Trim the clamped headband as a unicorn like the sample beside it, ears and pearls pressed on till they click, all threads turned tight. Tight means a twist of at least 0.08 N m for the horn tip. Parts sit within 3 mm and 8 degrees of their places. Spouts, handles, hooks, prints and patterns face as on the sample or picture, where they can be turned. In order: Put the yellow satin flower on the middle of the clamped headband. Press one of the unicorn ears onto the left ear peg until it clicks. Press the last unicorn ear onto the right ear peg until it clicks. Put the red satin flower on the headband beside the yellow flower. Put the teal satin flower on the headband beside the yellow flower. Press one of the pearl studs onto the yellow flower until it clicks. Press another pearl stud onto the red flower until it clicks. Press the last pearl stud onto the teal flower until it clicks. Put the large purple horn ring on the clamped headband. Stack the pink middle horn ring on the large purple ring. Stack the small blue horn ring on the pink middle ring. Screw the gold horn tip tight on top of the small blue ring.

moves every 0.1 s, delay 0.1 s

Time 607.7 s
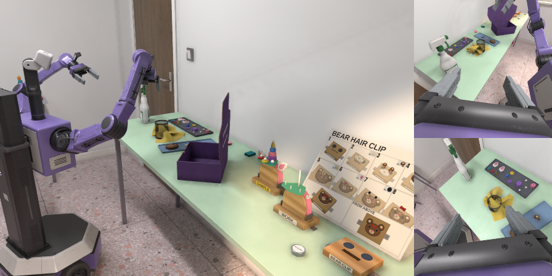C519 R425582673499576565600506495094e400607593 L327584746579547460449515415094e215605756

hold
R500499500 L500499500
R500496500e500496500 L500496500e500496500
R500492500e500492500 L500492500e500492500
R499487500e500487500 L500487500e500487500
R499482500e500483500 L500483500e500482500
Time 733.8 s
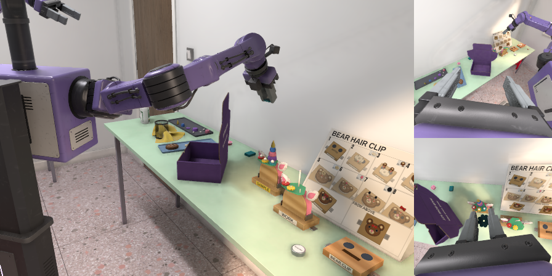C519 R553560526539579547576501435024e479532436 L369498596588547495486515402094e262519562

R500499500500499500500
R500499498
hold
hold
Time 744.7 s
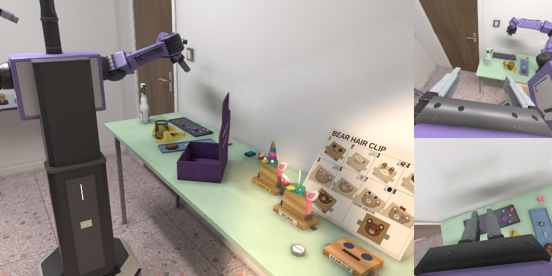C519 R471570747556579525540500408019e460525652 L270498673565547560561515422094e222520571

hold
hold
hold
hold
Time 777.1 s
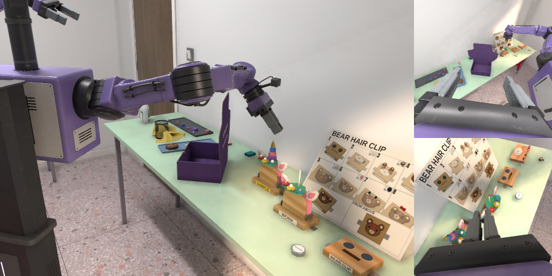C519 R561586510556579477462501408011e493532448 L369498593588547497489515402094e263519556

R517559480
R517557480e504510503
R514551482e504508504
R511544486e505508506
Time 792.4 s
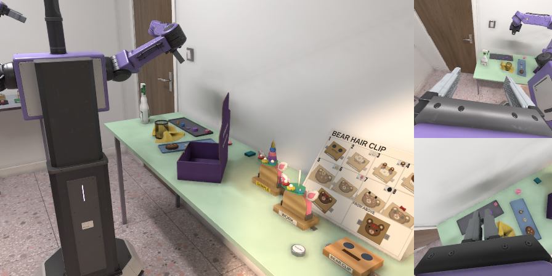C519 R464553725559579515524501403011e462516639 L278498676568547557557515419094e225520577

hold
hold
R500500500
hold
hold
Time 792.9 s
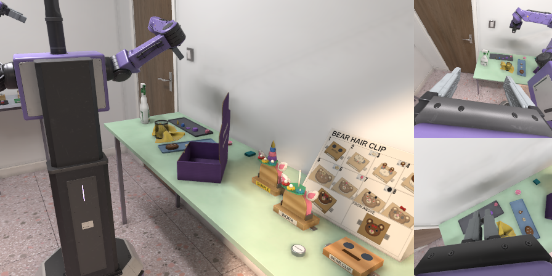C519 R464550726559579515524501403011e461514640 L278498676568547557557515419094e225520577

B498500498
B492500493
B483500485
B473501476
R503499495 B464501467
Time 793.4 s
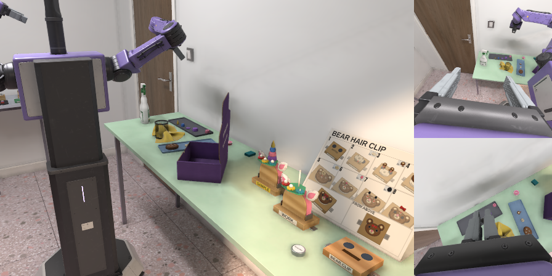C519 R467550722560579514522500403011e464514635 L280499676569547555556514418094e226520577

L504498496 B456502460
B448502455
R501499498 B441503449
B436503445
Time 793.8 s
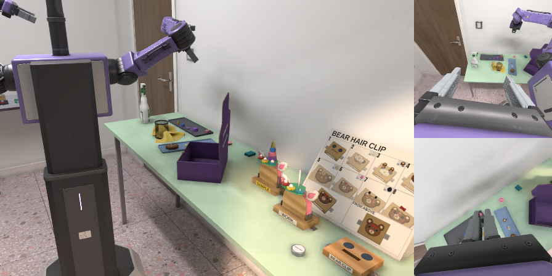C519 R488550693561579508512500401011e475514608 L298498667574547548547515413094e233520575

B432504440
B428504437
R500499498 L500500499 B425505435
B425505435
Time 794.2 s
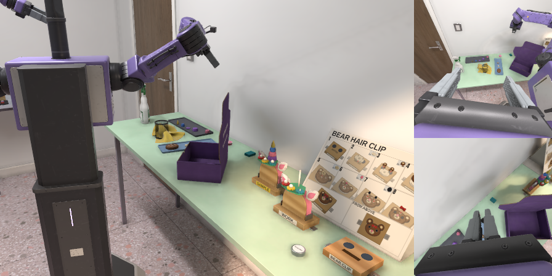C519 R511550651561579499497501400011e487514562 L319498653580547537534515407094e243520571

B425505435
B427504438
B429504440
B434504442
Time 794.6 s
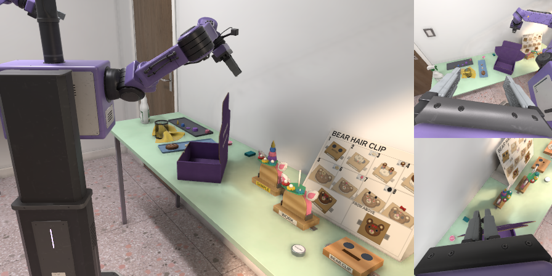C519 R532550592560579488479501402011e491514510 L344498630586547521516515402094e253519563

B438504445
B445503452
R499500503 B451502460
B460502467
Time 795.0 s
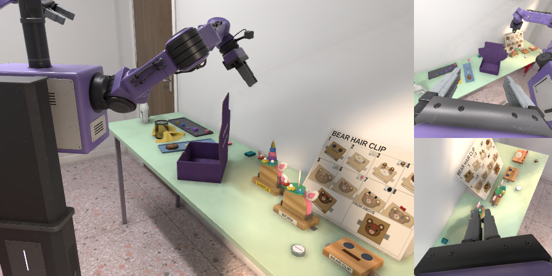C519 R541550533557579477462501408011e487514466 L363498603588547506498515401094e260520556

L498501503 B468501473
B477501480
B486501489
R500500504 L499501503
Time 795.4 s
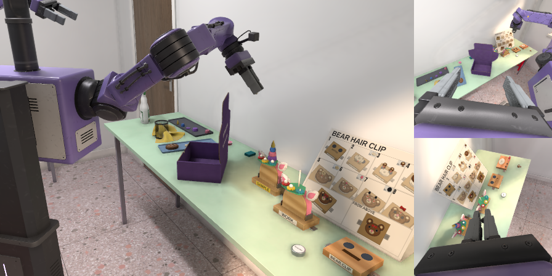C519 R541549506555579473455501411011e483514443 L369498590588547499491515402094e263520551

hold
L499501504
hold
hold
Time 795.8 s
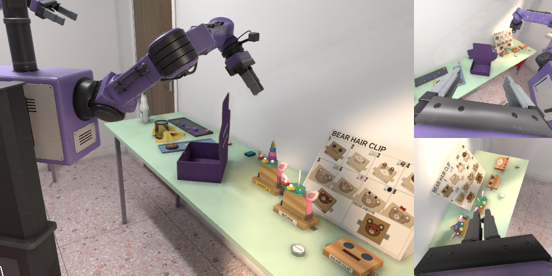C519 R541549505555579472454501411011e482514442 L369498590588547498490515402094e263520550

hold
hold
hold
hold
